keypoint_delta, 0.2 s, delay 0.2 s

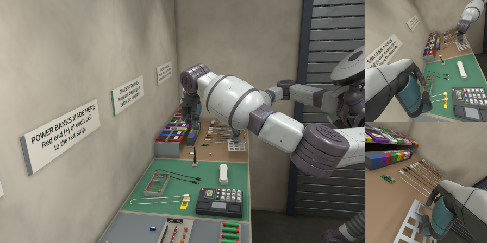R 306 696 1707, 1 100 4, 13 -4 99, 18, tips 24 31 134, 26 83 136, 9 55 79. L 21 390 1101, 0 100 0, 31 0 -95, 10, tips 24 -37 133, 26 -80 136, 9 -55 93. Base. Camera 773, -1 31 95, 100 4 0

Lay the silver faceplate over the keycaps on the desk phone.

R457500387505499513488500483t501511496i502489496m500499501 L500500500501500500501500500t500500500i500500500m500500500 B500500500
